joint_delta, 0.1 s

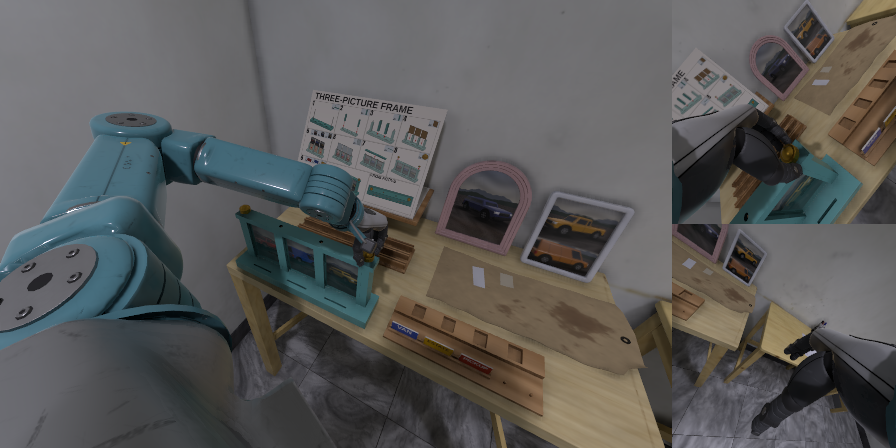R joints 66 90 -49 139 69 -73 53, 395 -334 283, 0 0 -100, 100 0 0, 96, tips 15 -12 123, 21 106 124, 4 106 125. L joints 106 82 -111 134 47 -65 72, 426 334 191, 0 0 -100, -99 -14 0, 32, tips 15 -23 125, 21 -70 126, 4 -70 125. Torso joints 317. Base. Head 51 39. Camera 118 66 605, 49 60 -63, 77 -64 0

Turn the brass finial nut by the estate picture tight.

R498500498500498502501500t500500500m500500500 L486402509504488302794500t500500500i500500500m500500500 T501
